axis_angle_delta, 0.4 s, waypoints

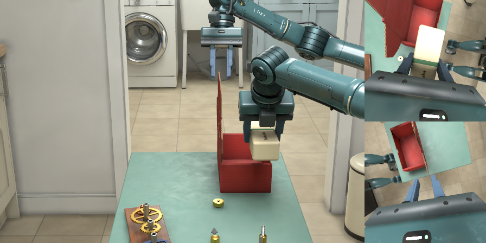R 592 -229 223, 3 42 -91, 100 -7 0, 31. L 516 82 164, 0 -45 -89, -100 0 0, 56. Base. Camera 673 1271 642, 2 -94 -35, -100 -1 -1

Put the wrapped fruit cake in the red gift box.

right position: 1.3 0.6 -0.9; rotation: -0.46 0.04 0.88 3.4
left position: 1.9 -14.0 -3.0; rotation: 0.01 -0.04 1.00 0.5; gripper: 5.4
base: 0.0 0.0 0.0
